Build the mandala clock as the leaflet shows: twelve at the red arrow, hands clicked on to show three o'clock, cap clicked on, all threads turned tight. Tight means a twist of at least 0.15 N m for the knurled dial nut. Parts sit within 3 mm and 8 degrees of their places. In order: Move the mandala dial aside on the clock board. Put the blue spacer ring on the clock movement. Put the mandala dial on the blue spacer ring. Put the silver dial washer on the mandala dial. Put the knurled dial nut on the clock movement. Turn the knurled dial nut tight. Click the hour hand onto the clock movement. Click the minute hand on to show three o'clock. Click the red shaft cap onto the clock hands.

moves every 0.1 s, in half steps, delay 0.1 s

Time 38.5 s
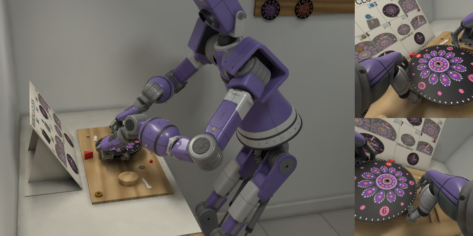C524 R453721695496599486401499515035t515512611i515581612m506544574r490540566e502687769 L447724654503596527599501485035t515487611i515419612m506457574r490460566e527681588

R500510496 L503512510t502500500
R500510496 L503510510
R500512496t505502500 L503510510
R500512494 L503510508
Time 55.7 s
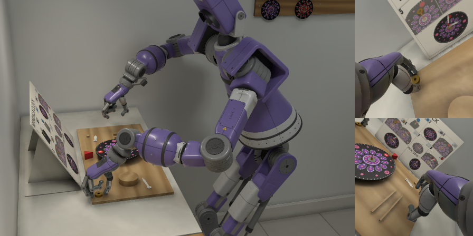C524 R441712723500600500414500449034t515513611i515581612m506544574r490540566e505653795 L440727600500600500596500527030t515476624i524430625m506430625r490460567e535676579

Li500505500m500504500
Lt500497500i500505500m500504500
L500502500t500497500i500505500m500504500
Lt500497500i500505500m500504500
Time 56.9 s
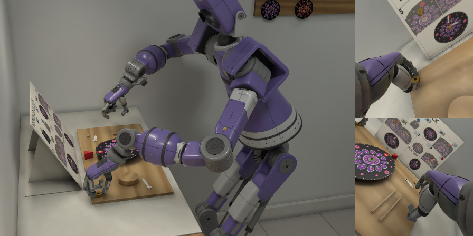C524 R441712723500600500414500449034t515513611i515581612m506544574r490540566e505653795 L440727600499600500596501527017t515471624i524438626m506438625r490460563e535677579

Lr500500497
hold
Lr500499497
hold
hold
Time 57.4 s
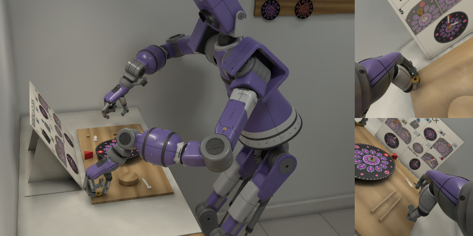C524 R441712723500600500414500449034t515513611i515581612m506544574r490540566e505653795 L440727600499600500596501527017t515471624i524438626m506438625r490459559e535677579

Lr500499498
hold
hold
Rt501504495i501496495 L500496500
Rt501510495i501491495 L501490503
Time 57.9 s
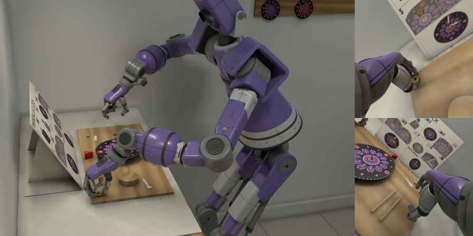C524 R441712723500600500414500449034t515513611i516580612m506544574r490540566e505653795 L440727600499600500596501527017t515471624i524438626m506438625r490458556e535677579

Rt501511496i501489497 L503478519500496500500
Rt501510499i500495500 L505468541500492500500
Rt501501500i501495500 L508460572500488500500
L509458596500484500500
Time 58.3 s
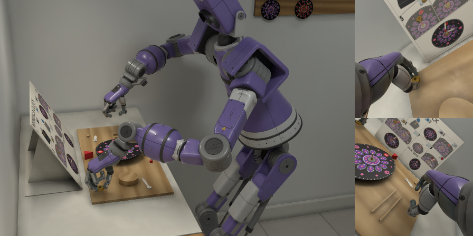C524 R441712723500600500414500449017t517525606i517570608m506544574r490540566e505653795 L441722606500600500595500530017t515471624i524438626m506438625r490458556e534677580

Rt500498500 L512458608500482500500
Rt500503500 L514462609501482498500e448514554
Ri500499500 L513466611501482498500
Rt500501499i500497499 L515472614498480499500
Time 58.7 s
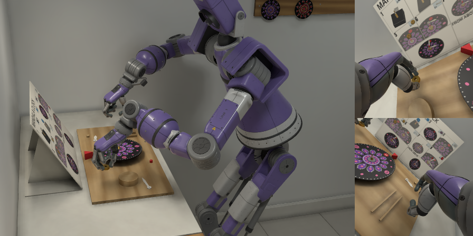C524 R441712723500600500414500449015t517525607i518567608m506544574r490540566e505653795 L444714628500600500591500542017t515471624i524438626m506438625r490458556e526680589

Rt501505498i501493498m500500498r500500498 L514478616498480499500
Rt500500499i500499500m500500501r500500501 L514484616500480500500
Rt500500501i499503501m500500501r500500501 L514490616501482498500e455506596
Rt500499501 L515494612501482498500e459502596
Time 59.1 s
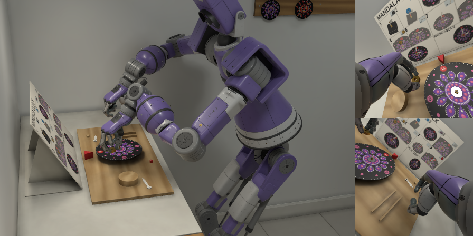C524 R441712723500600500414500449012t517527606i518565607m506544574r490540566e505653795 L447709655500600500583500556017t515471624i524438626m506438625r490458556e513684612

L513500602500482500500e470500591
L512506589500486500500e462476562
L506512554500492500500e467468528
L503516520e486484507
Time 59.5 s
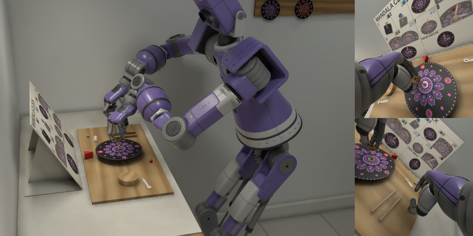C524 R441712723500600500414500449013t517527606i517567608m506544574r490540566e505653795 L450710672500600500577500564017t515471624i524438626m506438625r490458556e507682624

L500512504501498498500
hold
hold
hold
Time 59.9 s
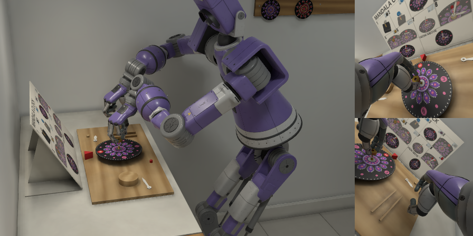C524 R441712723500600500414500449013t517527606i517567608m506544574r490540566e505653795 L450712673501600500576500565017t515471624i524438626m506438625r490458556e505680625

hold
L502504501
L502508501
L500510500
L500510500499500502500
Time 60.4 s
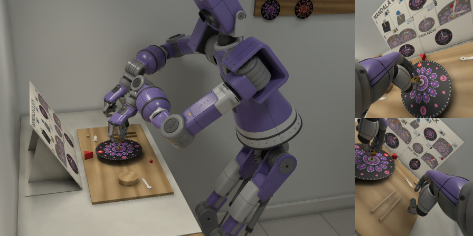C524 R441712723500600500414500449013t517527606i517567608m506544574r490540566e505653795 L450713673501600500576499565017t515471624i524438626m506438625r490458556e506681625

L500510500
L500512500
L500512500
L500512500
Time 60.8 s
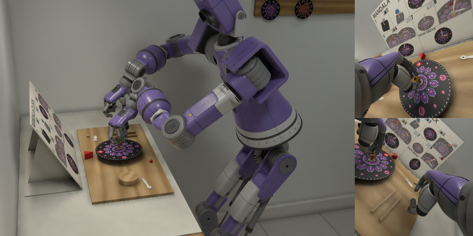C524 R441712723500600500414500449013t517527606i517567608m506544574r490540566e505653795 L450715673500600500576500565017t515471624i524438626m506438625r490458556e507682625

L500512500
L500512500
L500510500
L500510500
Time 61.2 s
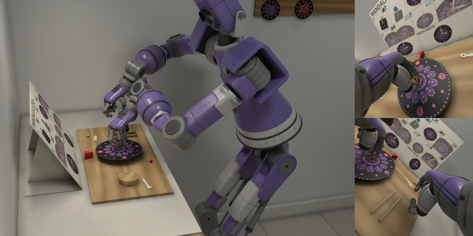C524 R441712723500600500414500449013t517527606i517567608m506544574r490540566e505653795 L450718673500600500576500565017t515471624i524438626m506438625r490458556e507683625

L500510500
hold
hold
hold
L501502498500504500500
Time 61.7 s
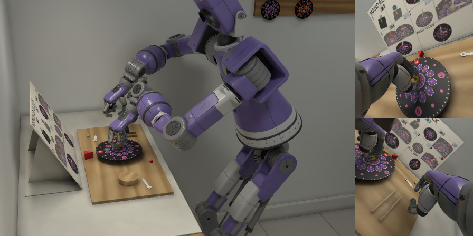C524 R441712723500600500414500449013t517527606i517567608m506544574r490540566e505653795 L450719673500600500576500565017t515471624i524438626m506438625r490458556e508683625

L501502498500510500500
L500502500500526500500
L500500500501546498500e502492451
L500502500501576498500
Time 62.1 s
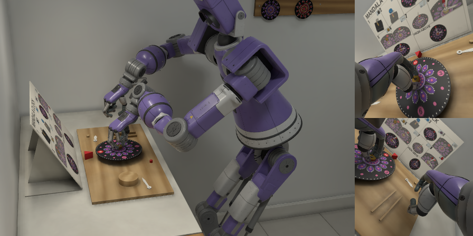C524 R441712723500600500414500449013t517527606i517567608m506544574r490540566e505653795 L450719673500600500584500555017t515471624i524438626m506439625r490458556e508683623

L500502500500600500500e514472402
L500502500500614500500
L503502499501616498500
L503502499501618496500
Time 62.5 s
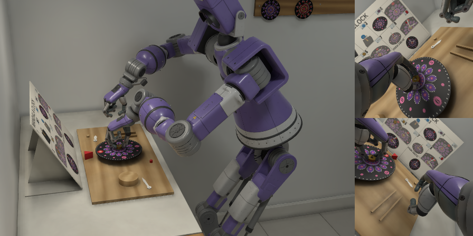C524 R441712722500600500414500449013t517527606i517567608m506544574r490540566e506653795 L450719673500600499599500487017t516470624i524438626m506439624r490458556e510678606

L503502499503616497500e490436444
L503502499503608499500
L501502498503596499500
L501502498501592498500t501491498i498509497r500499500
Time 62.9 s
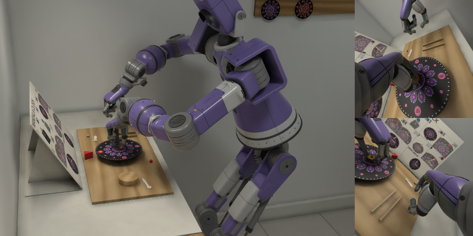C524 R441712723500600500414500449013t517527606i517567608m506544574r490540566e505653795 L450719673500600499555499416017t515470624i524437626m506438625r490458556e507664594

L501502498501594498500
L501502498501596498500
L501502498501604498500
L501502498501608498500
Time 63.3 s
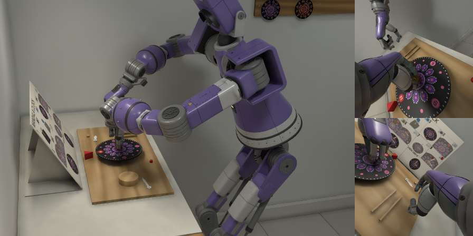C524 R441712723500600500414500449013t517527606i517567608m506544574r490540566e505653795 L450719673500600499489499401017t515470624i524437626m506438625r490457556e501662604

L503502499501600498500e455476596
L503500499500578500500
L501500498500548500500
hold
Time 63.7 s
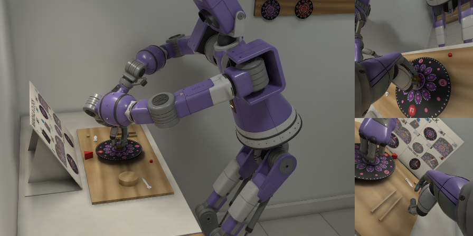C524 R441712723500600500414500449013t517527606i517567608m506544574r490540566e505653795 L450719673500600501437501422017t515470624i523438625m506439625r490457556e493658621

hold
hold
L500502500497496501500t501492498i500506498m500503499
L500502500497490501500t500497500i500502500m500501500
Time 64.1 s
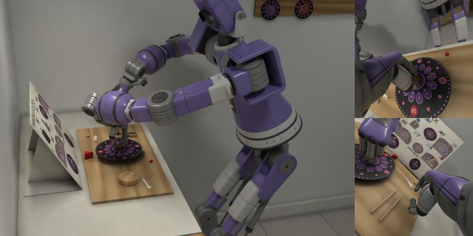C524 R441712723500600500414500449013t517527606i517567608m506544574r490540566e505653795 L450719673500600500437500423017t515470624i524438625m506439625r490457556e493658621

L501502498500472500500t500501500i500499500m500499500
L501500498500452500500t500501500i499499500m500499500
L501500498500422500500t500502500i499498500m500498500
L500500500500400500500t501502500i500497500m500498500e544512401
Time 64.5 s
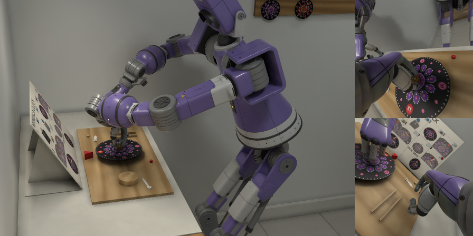C524 R441712723500600500414500449013t517527606i517567608m506544574r490540566e505653795 L450719673500600499457499410021t514472624i523437626m506436625r490457556e495660615

L500500500502394501500
L500498500502398501500t500501500m500500499
L502498501502402501500e537506446
L501496503504406501500
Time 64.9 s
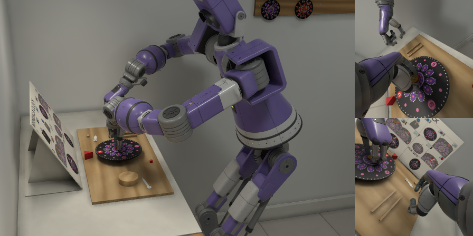C524 R441712723500600500414500449013t517527606i517567608m506544574r490540566e505653795 L450719672501600498528498404025t515474624i524434626m506434625r490457556e503661598

L501498503503408503500
L501498503501404503500
L500498504501400503500
L499498504501392503500m500501500
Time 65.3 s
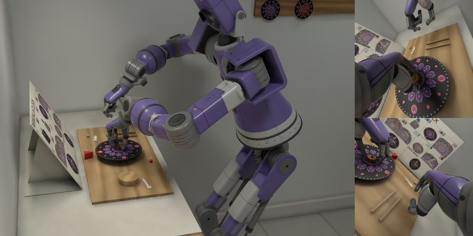C524 R441712723500600500414500449013t517527606i517567608m506544574r490540566e505653795 L450719673501600499587499450025t515474624i524433626m506434625r490457556e509668596

L499498502501388503500
L499498502499386502500e485546585
L501500503499386502500
L501500503498398499500i500499500m500499500r500502504
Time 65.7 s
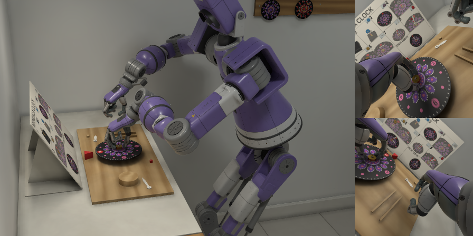C524 R441712723500600500414500449013t517527606i517567608m506544574r490540566e505653795 L450719673500600501596500528025t515474624i524434626m506435625r490457556e507678611

L501500503498414499500t500498500i500503500m500500501r500503510e486516587
L501502503498448499500t500495500i500505500m500504501
L501502503498486499500
L502502501498518499500t500499500i500502500m500500499
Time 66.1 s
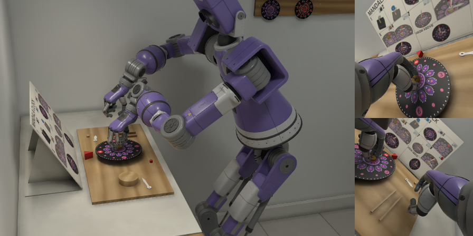C524 R441712723500600500414500449013t517527606i517567608m506544574r490540566e505653795 L450719673500600500577500564019t515471624i524436626m506437626r490460566e506681623

L502500501500542500500t501496499i499504499m500501499r500500499
L500500500500572500500t501491497i499506498m500503498r500500497e508482428
L500500500500598500500t501490497
L500500500501610498500i499506498r500500497
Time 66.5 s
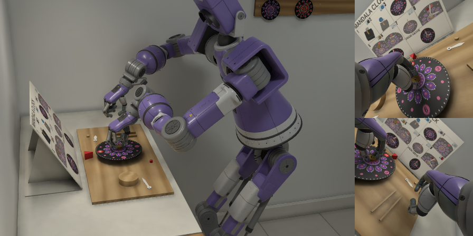C524 R441712723500600500414500449013t517527606i517567608m506544574r490540566e505653795 L450719673500600500598500522017t516470624i524437626m506437625r490460563e507677610

L500500500501616498500t500490498i499507498m500504499r500500497e513454408
L500500500503614499500
L502500501503612499500r500500497
L502500501503604499500e486434466
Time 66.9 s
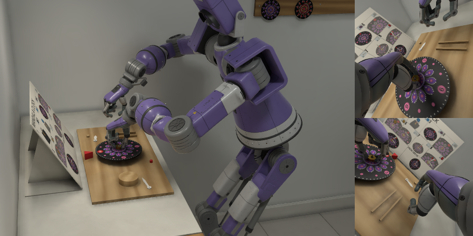C524 R441712723500600500414500449013t517527606i517567608m506544574r490540566e505653795 L450719673500600499588499452017t515469624i524437626m506437625r490460560e509670598

L500500500503592499500t500491497m500505498r500499497
L500500500503586499500
L500500500501586498500
L500500500501586498500r500499499
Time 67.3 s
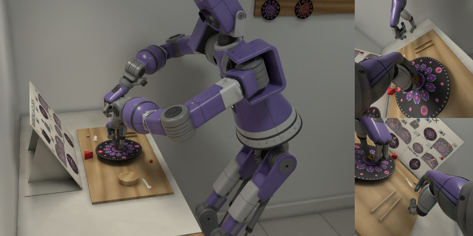C524 R441712723500600500414500449013t517527606i517567608m506544574r490540566e505653795 L450719673500600499532499405016t515469624i524438626m506437625r490459557e504659596

L500498500502594501500
L500498500502604501500
L499498502500606500500r500498499
L499498502500596500500
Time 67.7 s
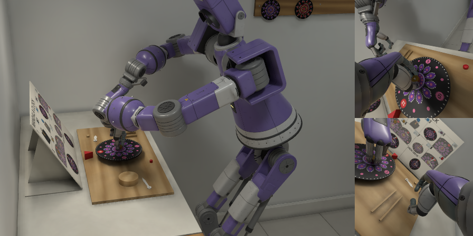C524 R441712723500600500414500449013t517527606i517567608m506544574r490540566e505653795 L450719673500600500472500404017t515469624i524438626m506438625r490458556e499660606

L499498502500566500500t500495499i499503499m500502499r499500500
Lt500499500i500501500m500501500r500501501
L500498500497494501500t500501500i500499500m500499500
L501500498497468501500t500501500i500498500m500498500e508500458
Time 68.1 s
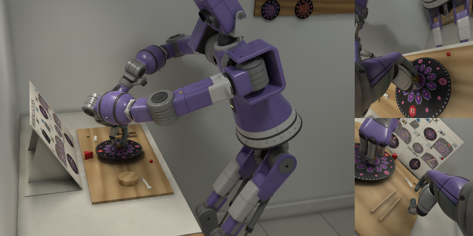C524 R441712723500600500414500449013t517527606i517567608m506544574r490540566e505653795 L450719673500600501438501421018t515471624i524437626m506437625r490458556e493658621

L501500498498442499500t500501500i500497500m500497500r500501500
L499500497500414500500t500501500m500497500
L501500498502398501500
L501498498501398503500e540496412
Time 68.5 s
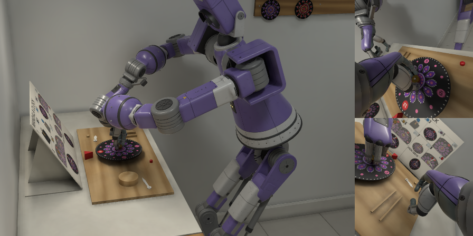C524 R441712723500600500414500449013t517527606i517567608m506544574r490540566e505653795 L450719673500600499491499400023t515472624i524434626m506434625r490458556e500660604

L502498501500404500500i500498500r500501503
L502498501502410501500t500501500r500501505e527496455
L502500501502414501500r500501505
L502500501502412501500m500499500r500500505
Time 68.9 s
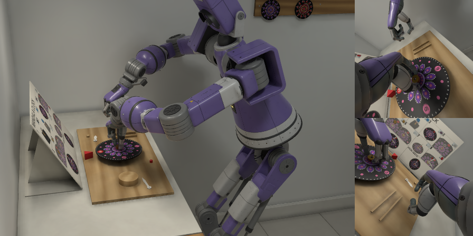C524 R441712723500600500414500449013t517527606i517567608m506544574r490540566e505653795 L450719673501600499547499412025t515473624i524433626m506433625r490460560e504658595

L499500502502406501500r500500504
L499500502501402503500r500500503
L497500501499396502500
L498500499499388502500r500500501
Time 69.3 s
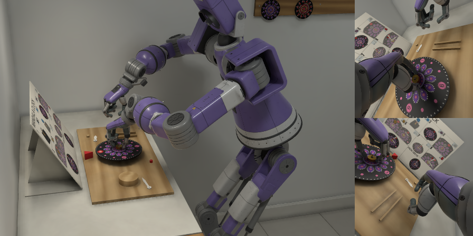C524 R441712723500600500414500449013t517527606i517567608m506544574r490540566e505653795 L450719673500600500592500460026t514473624i524432626m506433625r490460565e508665595

L498500499499382502500e482546588
L500500500498384499500
L502500501498398499500
L502502501498416499500
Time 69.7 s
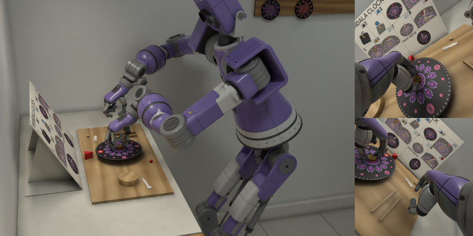C524 R441712723500600500414500449013t517527606i517567608m506544574r490540566e505653795 L450719673500600502589500546026t514473624i524432626m506433625r490460566e505677615

L503502499496448499500e491506555
hold
hold
hold
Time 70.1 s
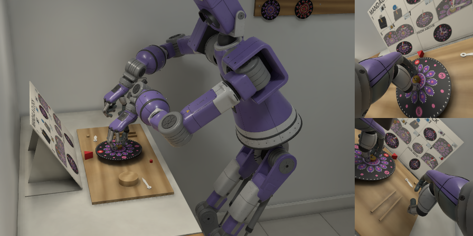C524 R441712723500600500414500449013t517527606i517567608m506544574r490540566e505653795 L450719673500600500576500565026t514474624i524432626m506433625r490460566e504677622

L501502503500504500500t501498500i500504499m500501500
L501502503500510500500t501495500i500506499m500504500
L499502502500526500500
L500500500500546500500t500499500m501504500
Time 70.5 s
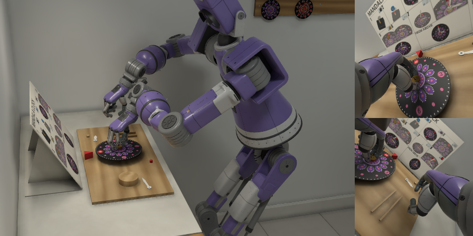C524 R441712723500600500414500449013t517527606i517567608m506544574r490540566e505653795 L450719673500600500579500561021t515471624i524436625m506435625r490460566e504678621

L500502500500576500500t500498499i499500500m501500500
L500502500501600498500t500493498i499502499m500501499r500500499e511468408
L500500500501612498500t501489497i499505499m499502499r500500497
L501498498501616498500m500504499e514448411
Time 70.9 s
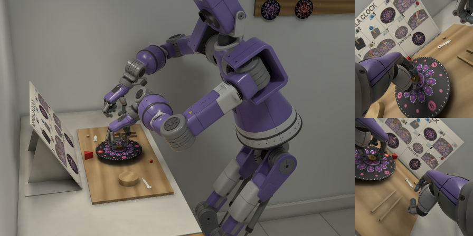C524 R441712723500600500414500449013t517527606i517567608m506544574r490540566e505653795 L450719673501600499600499498018t516469624i524436625m506436625r490460564e506672604

L501498498503618499500t500491498i499506499r500500497
L500500500503616499500i499506498m500505498r500500497e494428450
L500500500503602499500
L500498500503590499500r500499497
